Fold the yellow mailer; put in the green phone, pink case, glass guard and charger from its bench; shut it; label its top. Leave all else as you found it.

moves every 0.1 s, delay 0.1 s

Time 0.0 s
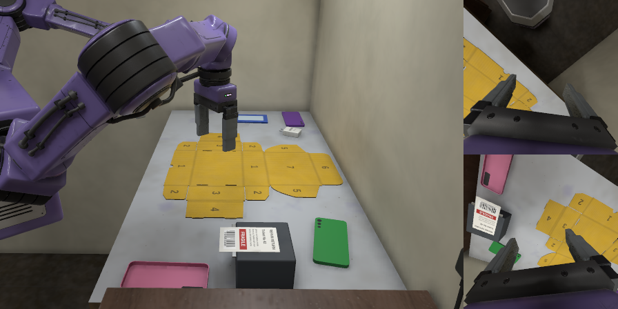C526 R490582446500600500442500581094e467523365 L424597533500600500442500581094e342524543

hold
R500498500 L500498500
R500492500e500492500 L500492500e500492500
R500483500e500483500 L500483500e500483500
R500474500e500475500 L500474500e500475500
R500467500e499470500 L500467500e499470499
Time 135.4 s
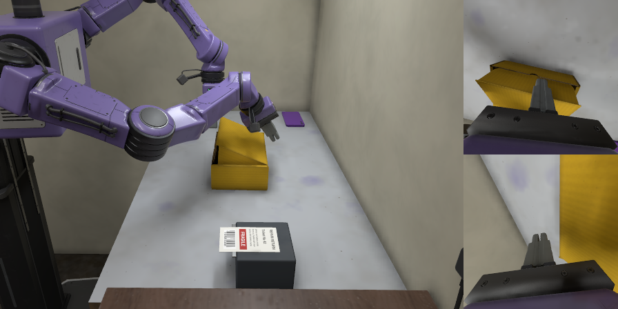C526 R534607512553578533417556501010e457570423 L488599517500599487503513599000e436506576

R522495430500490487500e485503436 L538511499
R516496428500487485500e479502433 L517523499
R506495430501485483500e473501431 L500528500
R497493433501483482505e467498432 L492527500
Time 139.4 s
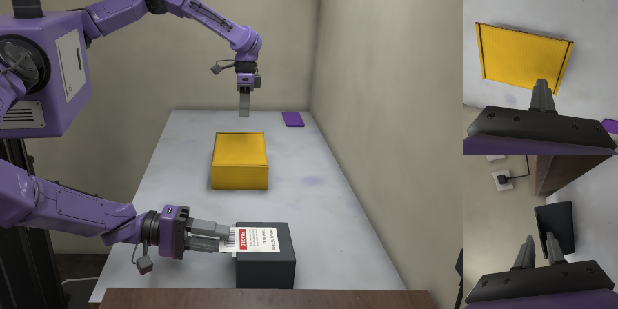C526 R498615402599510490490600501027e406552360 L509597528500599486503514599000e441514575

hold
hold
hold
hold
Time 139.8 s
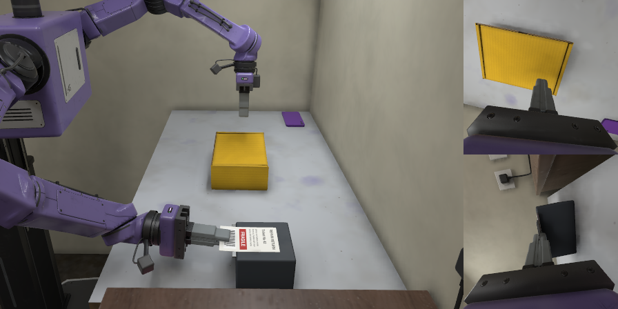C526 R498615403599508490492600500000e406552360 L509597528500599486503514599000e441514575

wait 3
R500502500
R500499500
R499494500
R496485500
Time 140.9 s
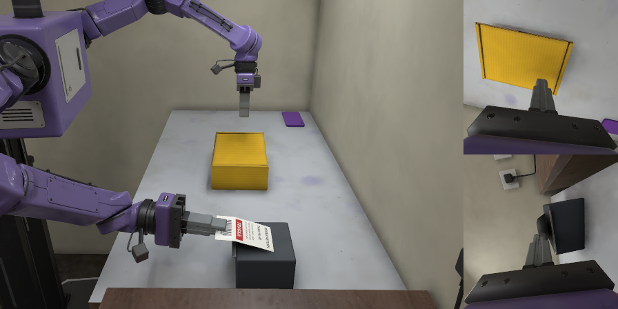C526 R496607403599509490491600501000e403548359 L509597528500599486503514599000e441514575

hold
hold
hold
hold
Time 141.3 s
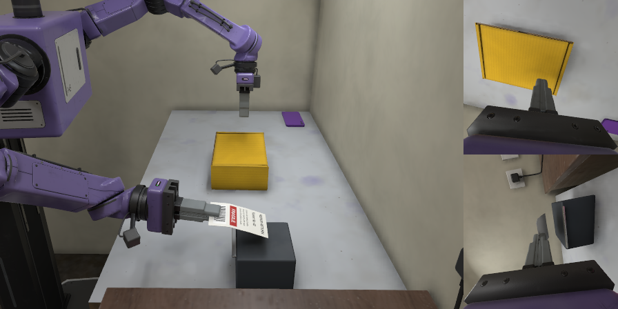C526 R493601403599509490491600501000e398542358 L509597528499599486503514599000e441514575

hold
R503499518500492500500 L499500500501508499500
R506499535500484500500 L499500500502516498500
R508499549500477500500 L498500500503522497500e501505503
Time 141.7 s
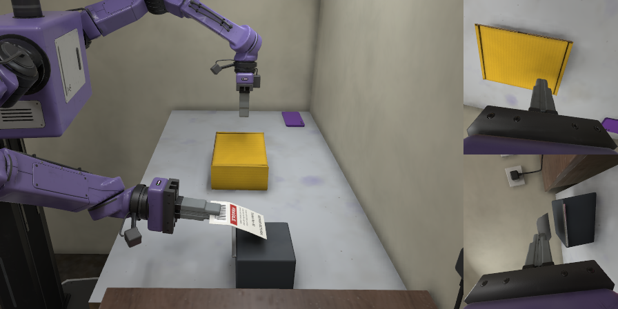C526 R494600405599509494491600501000e398542358 L509597528500599487507513599000e441514575

R508500554500475500500 L498500500503525497500
R507500556500474500500 L498499500503525496500
R507500557500474500500 L498499500504526496500
R507499557500473500500 L498499499504525496500
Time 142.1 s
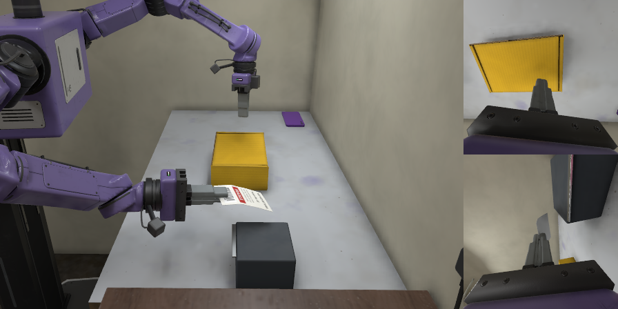C526 R497600424597508524492600498000e402546359 L508597528501600490536509593000e441515576

R506500556500473501500 L498499499504526497500
R506499556499473500500 L498500499504526497500
R505500556499474500500 L498499500503526497500
R505499556500474500500e520520508 L498499500503525496500e499504507
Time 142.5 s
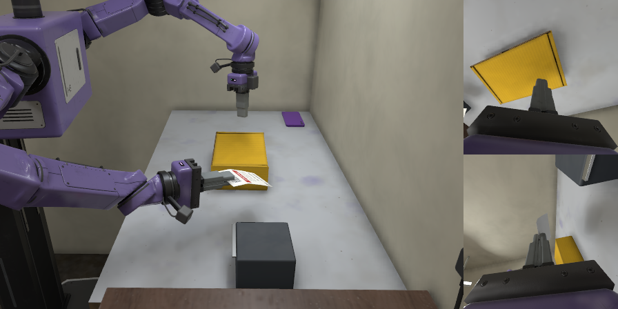C526 R500600440588508548493600496000e406549360 L508597528502600494558504581000e441516576

R505500555500474500500 L498499500503525496500
R504500555500473501500 L498500499504525496500
R504500554500474501500 L499499499504525496500
R505500553499474501500 L499499499504526496500
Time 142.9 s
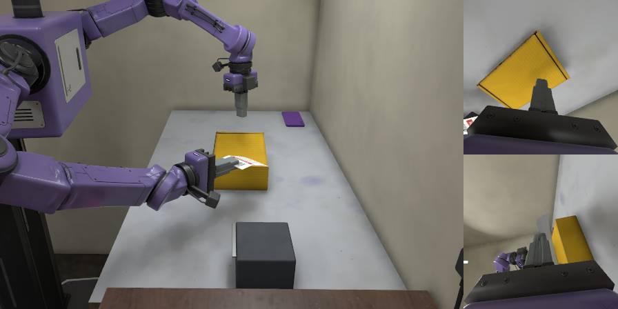C526 R502600458570508571494600495000e413555362 L507597528505600497579498562000e441517578

R505500553499474500500 L499499499504526497500
R504500553499474500500 L498499499504526497500
R503501553499474500500 L498500499504525497500e499505506
R502501553499474501500e556481539 L498499499503525496500
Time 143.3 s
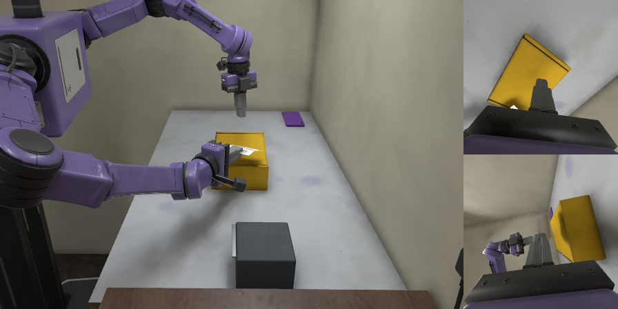C526 R504599475548508588496600493000e425559369 L507596527508600499593493537000e440517579

R501501551499474501500e556474544 L499499499503525496500
R501504545499476500500e551474547 L499499499503526496500
R501509536499479500500e541481545 L499501497503524497500
R501518522499485500500e530491539 L498508485503518498500
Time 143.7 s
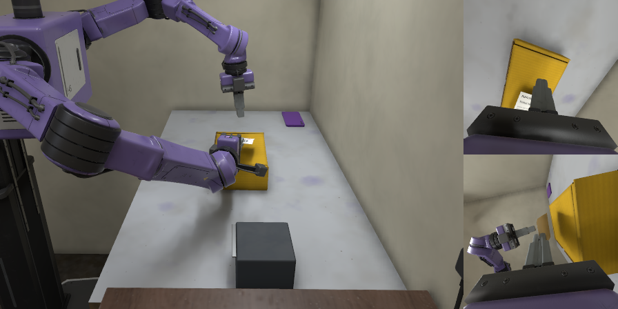C526 R505601492519508598498600492000e447551385 L506596527513599499599488506000e440519582

R501526509499491500500e521499531 L499517472
R501530499e513503522 L499525463
R500529494e508505515 L500531461
R500520495 L499537464
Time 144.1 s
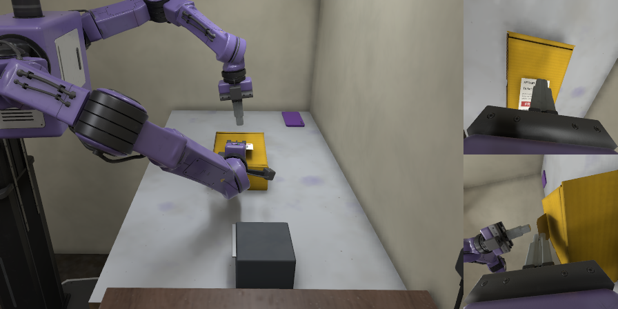C526 R505608494511509599499600491000e452551392 L506602519513599500599487497000e442521578

L499539470
L499534480
L499525489
R500499500 L500515496
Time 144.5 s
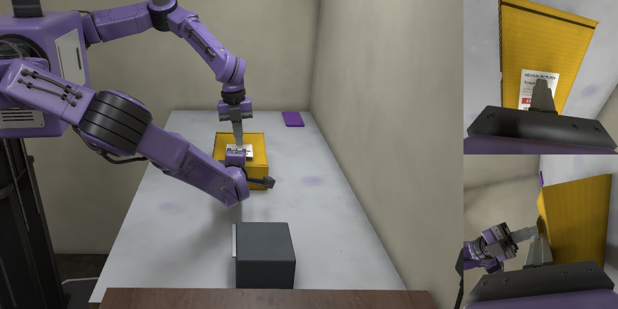C526 R505612493512509599499600491000e453552394 L506613510513599500599487497000e447526569

R500497500500500500514e503495503
R500495500e503491503
R500495499e502490501
R500499498e502493502
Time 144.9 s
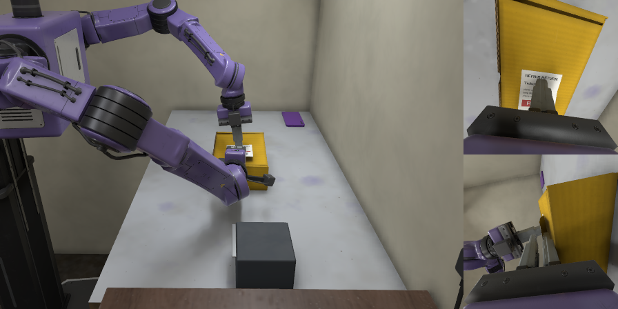C526 R505610493512509599499600491015e453550395 L505615509514599500599486497000e447528568

R500499495e500492499
R499496488e500488498
R498492479e497482492 L500500499
R498486470e496474488 L500494497
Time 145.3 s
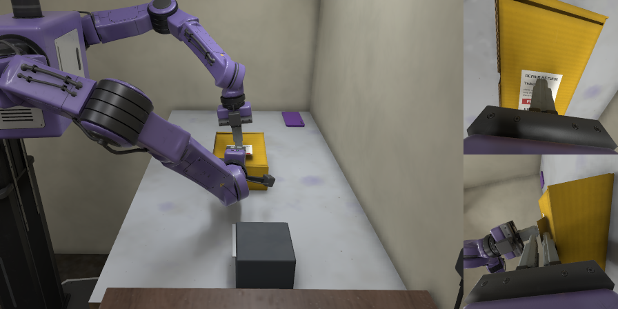C526 R504609490512509599499600491015e453547394 L505615509513599500599487497000e447528568

R497480461500500500516e491471484 L500487492
R496475453e488464482 L501484476
R495472449500500500527e485463481 L500486461
R495470452e485461485 L499498456
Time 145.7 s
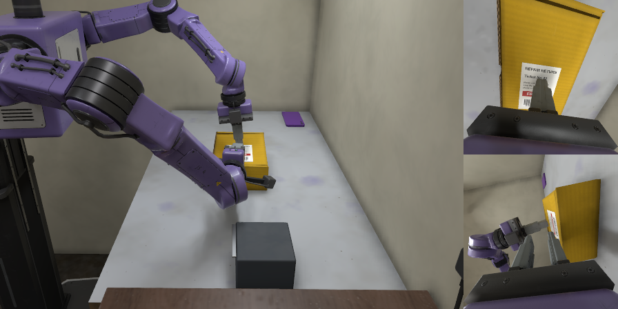C526 R503603476512509599499600491050e450536389 L505612504513599500599487497000e448527564

R496470459e485466487 L499509461
R498478473 L500515474
R499487486 L500515487
hold
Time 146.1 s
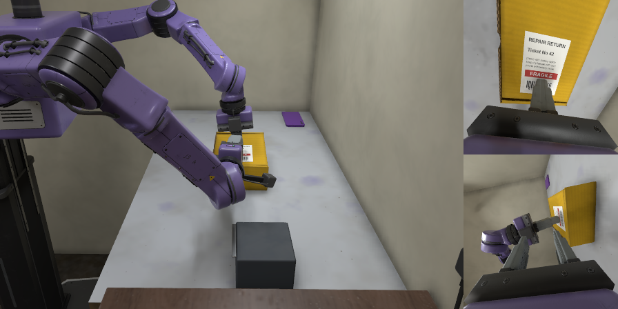C526 R502595466512509599499600491050e446527385 L505615494513599500599487497000e449530555

L500504499
L500493500
L500482502499500500525
L500464511e495481517
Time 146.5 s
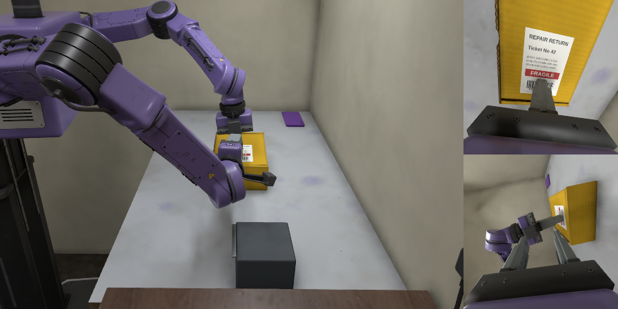C526 R502595466512509599499600491050e446527385 L505615493513599500599487497000e449530555

L500450522500500500540e491474526
L500443535500500500525e488471534
L500446541e485471536
L500461532500500500500e488480528
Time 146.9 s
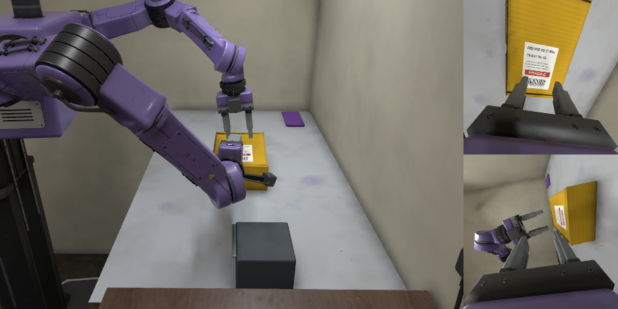C526 R502594465512509599499600491050e446527385 L505600500514599499599486497050e447523561

L500478519
hold
hold
hold
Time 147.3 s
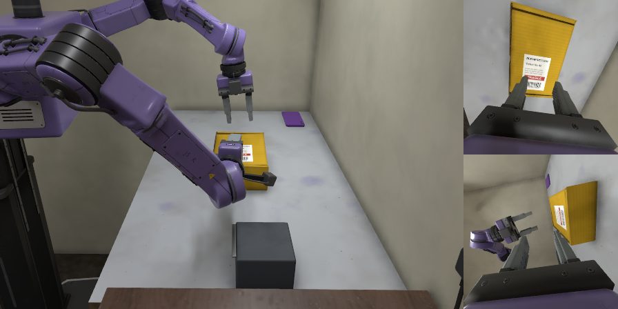C526 R502595466512509599499600491050e446527385 L505592507514599499599486497050e444518568

hold
hold
hold
hold
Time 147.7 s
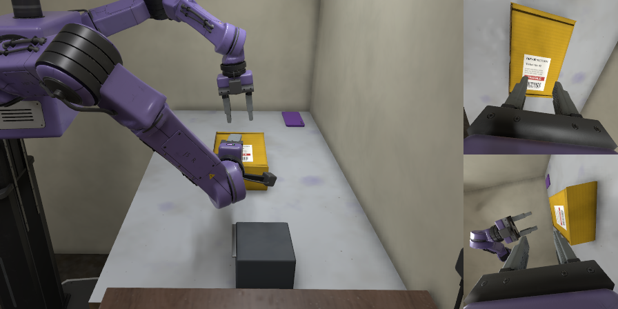C526 R502595466512509599499600491050e446527385 L506592507514599499599486497050e444518568

hold
hold
hold
hold
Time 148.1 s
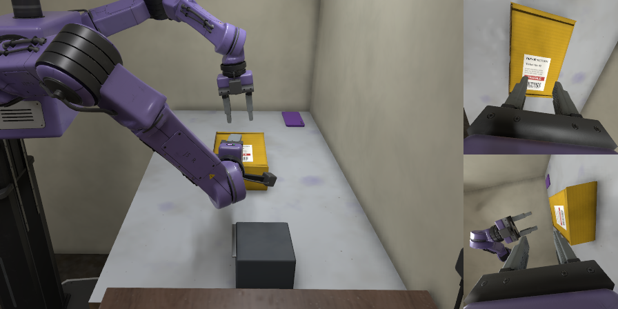C526 R502595465512509599499600491050e446527385 L506592507514599499599486497050e444518568

hold
hold
hold
hold
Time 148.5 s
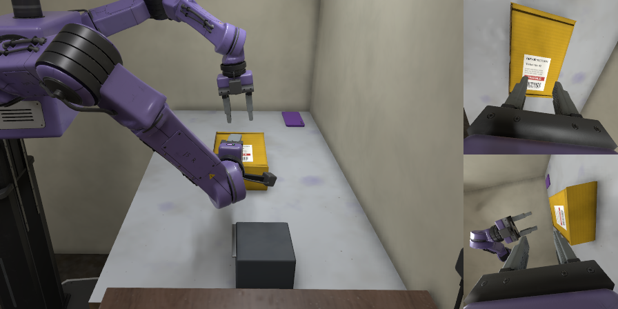C526 R502595465512509599499600491050e446527385 L506592507514599499599486497050e444518568

done
